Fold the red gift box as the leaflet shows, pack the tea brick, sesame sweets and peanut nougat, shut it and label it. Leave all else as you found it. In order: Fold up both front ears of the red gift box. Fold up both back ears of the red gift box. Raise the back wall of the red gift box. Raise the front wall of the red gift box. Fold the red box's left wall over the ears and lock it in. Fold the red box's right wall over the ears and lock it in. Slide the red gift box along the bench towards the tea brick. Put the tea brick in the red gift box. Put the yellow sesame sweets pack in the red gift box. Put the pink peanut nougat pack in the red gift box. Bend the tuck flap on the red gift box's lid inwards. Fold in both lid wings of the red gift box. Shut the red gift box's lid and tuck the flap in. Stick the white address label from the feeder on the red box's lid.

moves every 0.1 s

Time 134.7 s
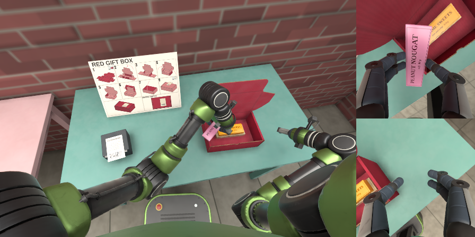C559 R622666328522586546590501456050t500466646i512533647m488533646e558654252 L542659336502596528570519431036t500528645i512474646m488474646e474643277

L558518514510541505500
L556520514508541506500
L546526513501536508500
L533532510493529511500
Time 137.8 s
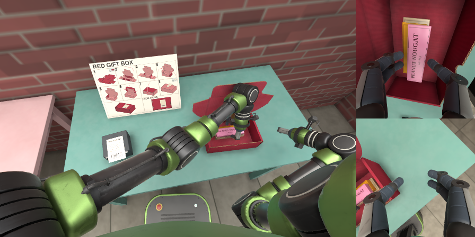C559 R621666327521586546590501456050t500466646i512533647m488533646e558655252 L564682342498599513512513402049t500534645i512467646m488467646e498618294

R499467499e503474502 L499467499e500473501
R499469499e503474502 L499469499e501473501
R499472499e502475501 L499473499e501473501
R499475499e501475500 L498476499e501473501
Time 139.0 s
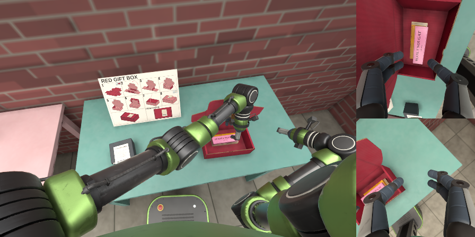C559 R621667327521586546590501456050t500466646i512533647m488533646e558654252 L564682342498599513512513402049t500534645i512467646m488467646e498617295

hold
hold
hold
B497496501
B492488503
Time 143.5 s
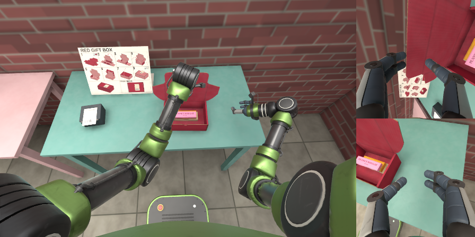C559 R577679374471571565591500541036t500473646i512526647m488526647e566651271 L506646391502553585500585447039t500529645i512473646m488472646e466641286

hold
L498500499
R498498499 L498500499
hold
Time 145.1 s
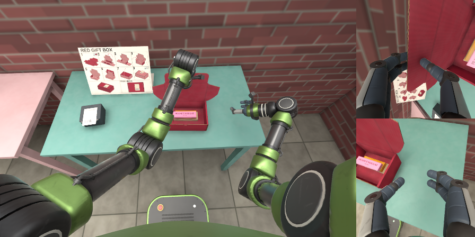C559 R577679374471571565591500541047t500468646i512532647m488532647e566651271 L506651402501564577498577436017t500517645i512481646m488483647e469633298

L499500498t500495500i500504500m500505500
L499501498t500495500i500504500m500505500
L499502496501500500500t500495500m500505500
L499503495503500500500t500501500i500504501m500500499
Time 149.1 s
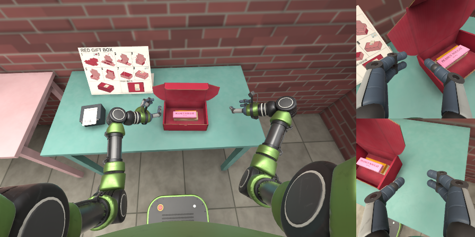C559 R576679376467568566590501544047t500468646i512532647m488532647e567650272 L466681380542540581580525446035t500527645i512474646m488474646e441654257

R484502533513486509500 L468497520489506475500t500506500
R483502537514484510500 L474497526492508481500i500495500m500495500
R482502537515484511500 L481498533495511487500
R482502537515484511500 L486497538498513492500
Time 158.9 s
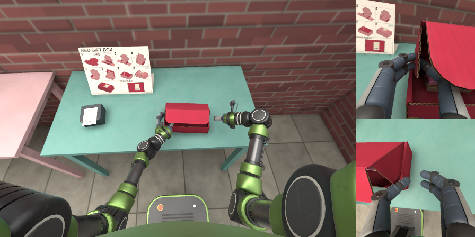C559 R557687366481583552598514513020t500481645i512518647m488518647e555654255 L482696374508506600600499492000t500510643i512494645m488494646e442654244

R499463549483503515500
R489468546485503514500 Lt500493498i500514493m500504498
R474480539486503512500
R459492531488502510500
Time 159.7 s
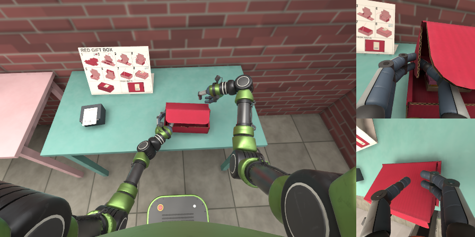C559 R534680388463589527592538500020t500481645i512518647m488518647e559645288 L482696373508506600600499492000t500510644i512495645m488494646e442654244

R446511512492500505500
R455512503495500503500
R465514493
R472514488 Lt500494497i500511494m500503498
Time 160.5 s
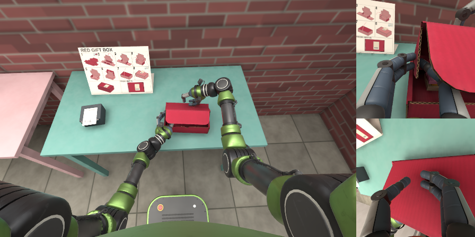C559 R513687389460589520591542497020t500481645i512518647m488517646e552645290 L482696373508507599600499492001t500511644i512493645m488492646e442654243

Lt500505500i500497500m500496500
R500500498m500502501 Lt500506501i500491501m500490500
Lt500505501i500490501m500489500
Li500492501m500493500
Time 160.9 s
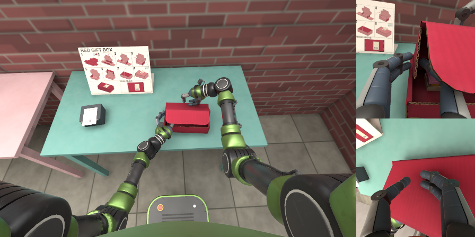C559 R512687389459589520591542497020t500481645i512518647m488517646e552645290 L482696373508507599600500492017t500517645i512484646m488483646e442654243

Rm500503501 Lt500502501i500497501
hold
Lm500501500
R500500498499500500500 L500499497
L498500485496501500500
L497500469492501501500
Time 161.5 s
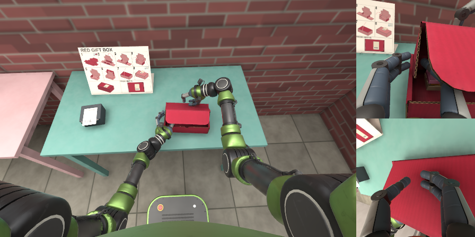C560 R512687388459589519591542496020t500481645i512518647m488517646e552644290 L482696372508508599600499492019t500519646i512482647m488482646e442654242

Rm500503501 L496501457489502501500
L496500453488502502500
Rm500503502 L497500454488502502500
L498500457488503504500t500503500i500497500m500497501
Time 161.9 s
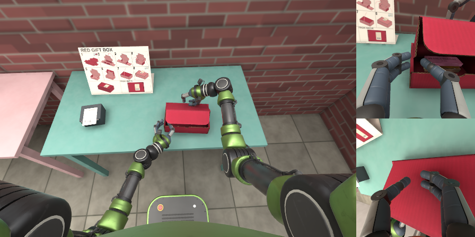C559 R512687389459589519591542496020t500481645i512518647m488518646e552644291 L481697357510522597599500490019t500519646i512482647m488482646e438653227

L503497464489506511500t500510500i500490500m500490501
Rm500503501 L508493472490510520500
L513489480492513528500
L514488485493515533500
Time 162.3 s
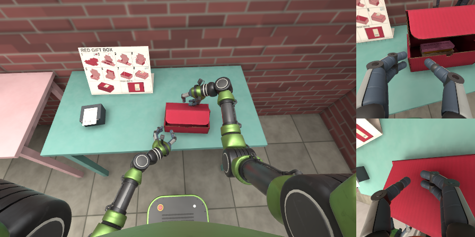C559 R512687389459589519591542496020t500481645i512518647m488518647e552644291 L483695346514536592596518478037t500528646i512474647m488473647e435650219

Rm500504501 L515487488493516536500
L515486489493516537500
L516485489493516538500
L517485489493517539500
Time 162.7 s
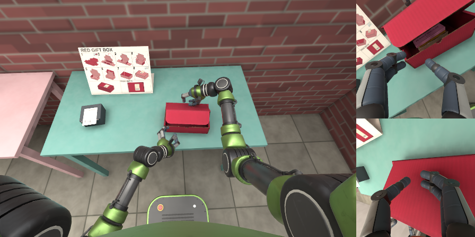C559 R512687389459589519591542496020t500481645i512518647m488518647e552644291 L489691342514549586574553458039t500529646i512472647m488472647e432651223

L520485492494517540500
L522485495496517539500
L525487501498516534500
L526489508501515529500
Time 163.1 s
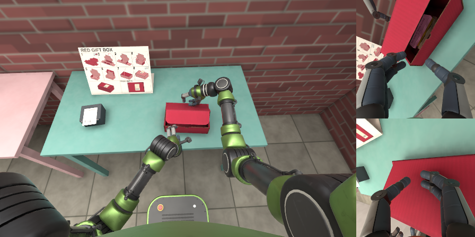C559 R512687389459589519591542496020t500481645i512518647m488518647e552644291 L497686340506558581533576444039t500529646i512472647m488472647e436654236

Rm500504501 L530493517504514525500
L533496524507514523500
R500501498 L528505524506511516500
R500502497 L517515520504506509500
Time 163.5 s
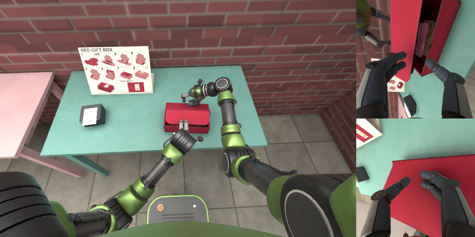C559 R512687389459589519591542496020t500481645i512518647m488518646e552644290 L507685347504554584502584446039t500529646i512472647m488472647e446654248

R500503496 L506523513
R500503496m500505501 L501525508501501501500
R500502496 L500524507
R500502497 L500523509
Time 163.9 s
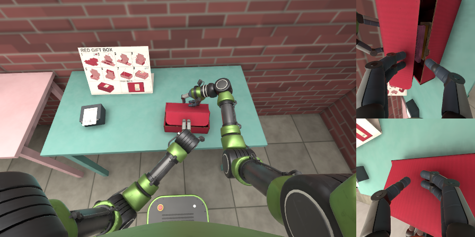C559 R512688388459589519591542496020t500481645i512518647m488518646e552645290 L509692351504552585498585448039t500529646i512472647m488472647e448654250

R501502497 L500521512
R501502497 L500519513m500500499
Rm500503501 L500513510
hold
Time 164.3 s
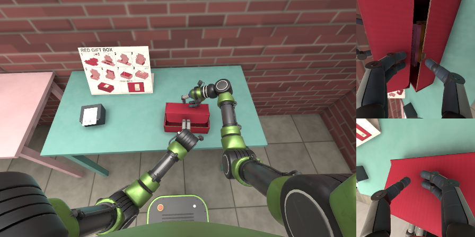C559 R512688387459589519591542496021t500481645i512518647m488519646e552645289 L509699355504552585498585448039t500529646i512473647m488472646e450654253

Rm500503501 Li500499500
hold
hold
R500501498 L500502500
R500502496m500503502 L500505500m500500501
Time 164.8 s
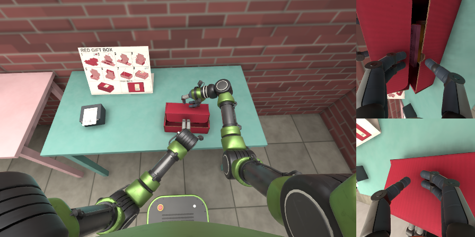C559 R512689387459589519591542496021t500481645i512518647m488519646e552645289 L509701356504552585498585448039t500529646i512473646m488472646e450654253

R500504495 L500509498i500498501
R500505494m500503502 L500511497
R499506494m500503501 L500511495
R499507494m500503501 L500510495i500498500
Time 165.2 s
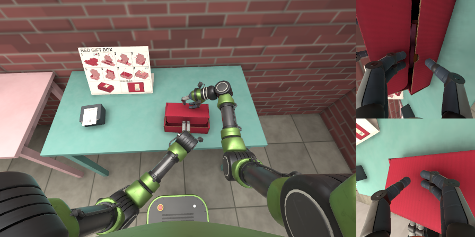C559 R513690386459589519591542496020t500481645i512518647m488518647e552646288 L509705355504552585498585448039t500529646i512473647m488472647e450654253

R499507494 L500508493
R499507493 L500504493
R499507494 L499500492
R499507494m500504501 L497495490m500498500
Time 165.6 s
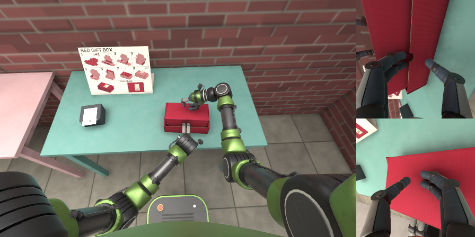C559 R513692385459589519591542496020t500481645i512518647m488517647e552646287 L509706353504552585498585448039t500529646i512472646m488473647e449654251

R499508494 L486486481501500500500
R499508494m500505501 L472476474503500500500t500495500i500503500m500504500
R498509495 L457473476503498500500i500505500
R498510494500501500500 L447474485503495500500t500495500m500505500
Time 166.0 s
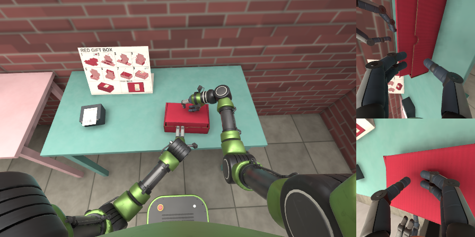C559 R512695384459589519591542496020t500481645i512518647m488517646e552647286 L499699346504550586499586450032t500525646i512475646m488476647e441654243

R498511495m500506502 L441479497503493500500t500495500i500505500m500505500
R499512496 L438482505502492500500t500496500i500505500m500505500
R500511497 L438485509502492500500i500505500
R500511497m500506502 L439486510502492500500t500496498i500503499m500503499
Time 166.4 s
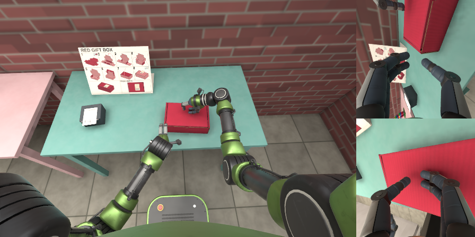C559 R512698383460589520591542496020t500481645i512518647m488517646e552647285 L478692348496549587503587452023t500521646i512480646m488480647e436654234

R500508498 L439489509502493501500t500499500i500502500m500501500
R500506498 L438491507502493501500
L437494505502494501500
R499502498 L435496504502495501500
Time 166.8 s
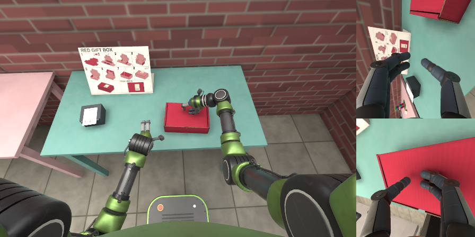C559 R513700383460589520591542496020t500481645i512518647m488516646e552647285 L458690350490547588506588453021t500520645i512481646m488481647e437653227

R499493498m500508503 L433499504502496500500
R502484498t500496501i500504500m500513503 L431501502502497500500
R514481500498499498500t500495500i500505499m500514502 L430503501502497501500
R528484503495498496500m500505499 L430505499
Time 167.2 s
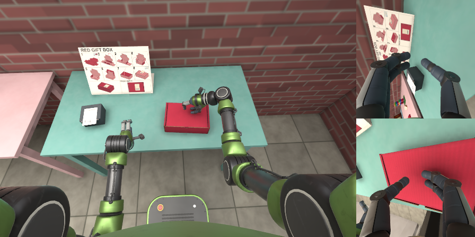C559 R515695382461590518591541496030t500477646i512521646m488528648e553647284 L432690352487545588507589456021t500520646i512481646m488481647e443652224

R541490504492497493500t500498500i500503500m500498499 L431507499502498501500
R550493505491497492500m500495498 L431508499
R554495505490496491500 L432508499502499501500
R552496504490496492500m500497499 L432508498502499501500
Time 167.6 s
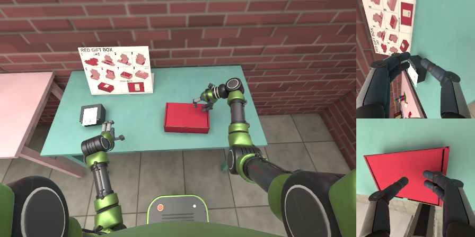C559 R532693384469595507595532495031t500476646i512523647m488524646e557644292 L408693352486543589507590458021t500520646i512481646m488481647e448653229

R536497502493497494500 L433509497
R518498500 L432508498502499500500
L433508498
L436508498502499501500
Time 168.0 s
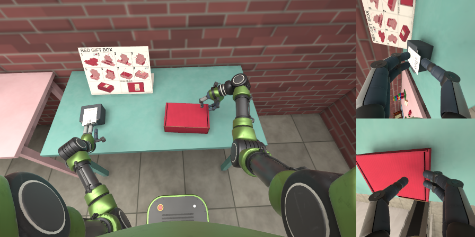C560 R539693384472596502596528496030t500476646i512523647m488523646e559641297 L387696351486541590508591460021t500520646i512481646m488481647e446654240

L455505498501499501500
hold
L494500499
hold
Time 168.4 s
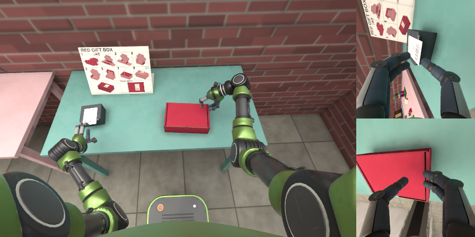C560 R539693384472596502596528496030t500476646i512523647m488523646e560641297 L376697351485540590507592460021t500520646i512481646m488481647e442654245

R501499499
hold
hold
hold
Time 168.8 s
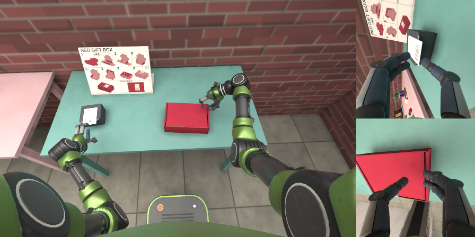C559 R539693384472596502596528496030t500476646i512523647m488523646e560641297 L376697351485540590507592460021t500520646i512481646m488481647e442654245

R501499499 L501499498
L501499498
hold
hold
hold
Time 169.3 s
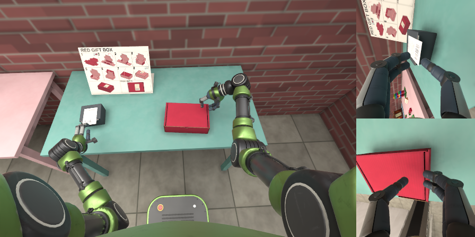C559 R539693384472596502596528496030t500476646i512523647m488523646e560641297 L376697351485540590507592460021t500520646i512481646m488481647e442654245

L498512508508500501500
L496524516516501503500
L495527520518500503500
L495520520515500503500
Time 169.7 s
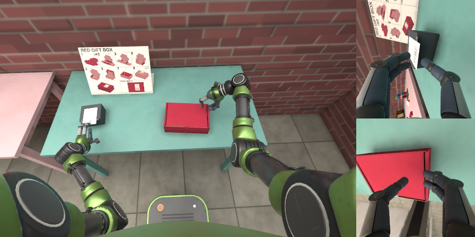C559 R539693384472596502596528496030t500476646i512523647m488523646e560641297 L375703356485527595505596473021t500520646i512481646m488481647e441654246

L495511520510500502500
L496505520506500501500t500496500i500504500m500504500
L498502514t500495500i500505500m500505500
Lt500495500m500505500
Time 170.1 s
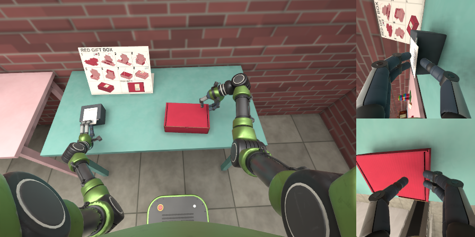C560 R539693384472596502596528496030t500476646i512523647m488523646e560641297 L373706363484518597503598482016t500517646i512484647m488483647e437654250

Lt500495500i500505500m500505500
L500499499t500495500i500505500m500505500
Lt500495500i500505500m500505500
Lt500495500i500505500m500505500
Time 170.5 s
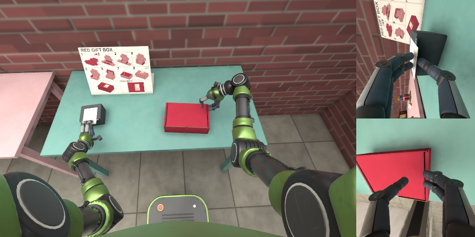C559 R539693384472596502596528496030t500476646i512523647m488523646e560641297 L373706363484518597503598482005t500511646i512489647m488489647e437654251

L500499499t500495500i500505500m500505500
Lt500495500i500505500m500505500
Lt500499499i500501499m500501499
Lt500495497i500504498m500504498
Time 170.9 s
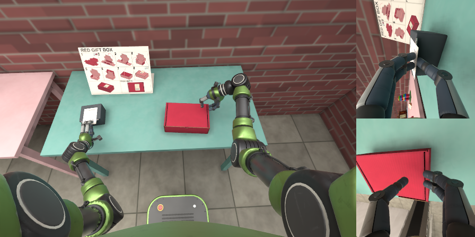C559 R539693384472596502596528496030t500476646i512523647m488523646e560641297 L373706363484518597503598482000t500508646i512492647m488492647e437654250

Lt500490494i500507496m500508496
Lt500488494i500509496m500510496
hold
L500498498
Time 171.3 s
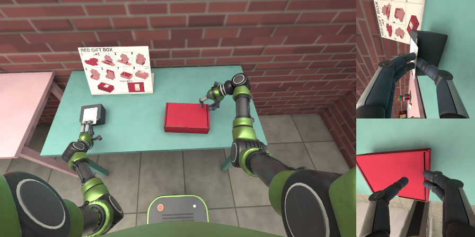C560 R539693384472596502596528496030t500476646i512523647m488523646e560641297 L373706363484518597503598482000t500506644i512493646m488493646e437654250

L500491498i500509496
L500482498
L501474497
R500499498 L501468495498500500500
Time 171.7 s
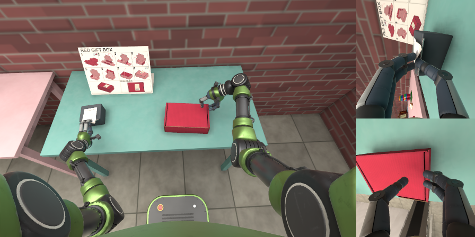C560 R539693384472596502596528496030t500476646i512523647m488523646e560641296 L373701363484518597503598482000t500505644i512494646m488494646e438654249

L503464494497500500500
L507462494495500499500t500495498i500506498m500505497
L518467496495501499500
L530474498495501499500
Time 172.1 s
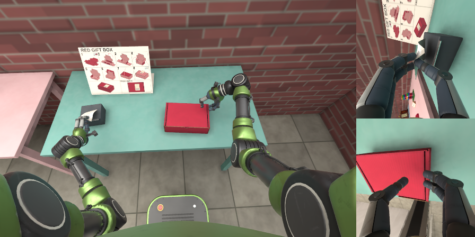C559 R539693384472596502596528496030t500476646i512523647m488523646e560641297 L376689362484523596504597477000t500505644i512493646m488494646e441654247

L545484501495502500500
L555490504495503500500
L562495505496503500500
L564496505496503500500
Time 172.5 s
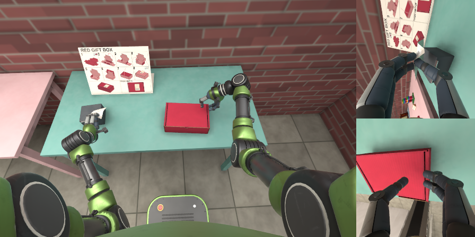C559 R539693384472596502596528496030t500476646i512523647m488523646e560641297 L393685363487529595504596471000t500505644i512493646m488494646e445654241

L564496505496503500500
L564496504495503499500i500507497m500506498
L564497505496503499500
L564497505496503499500t500495498
